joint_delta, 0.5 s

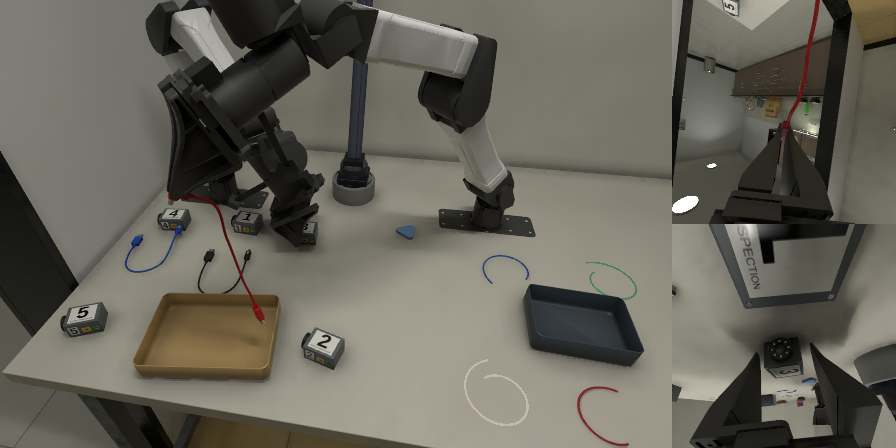R joints 53 -18 146 28 71 -37, 178 -91 17, -3 51 -86, -100 -7 -1, 65. L joints 48 35 38 42 90 -3, 457 -141 306, 61 -68 -42, 76 65 6, 7. Camera 803 100 565, -76 -14 -63, -17 99 0

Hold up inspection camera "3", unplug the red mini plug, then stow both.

L500500500500500500493
